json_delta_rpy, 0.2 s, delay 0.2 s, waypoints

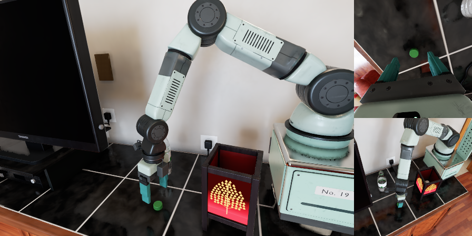R 461 130 70, 5 2 -100, -27 -96 -3, 75. Camera 211 559 499, 33 -88 -35, -94 -33 -6

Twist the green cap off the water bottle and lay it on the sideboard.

{"arm": {"position": {"x": 3.8, "y": 1.1, "z": 87.7}, "rotation": {"roll": 3.7, "pitch": -10.6, "yaw": -0.3}}}
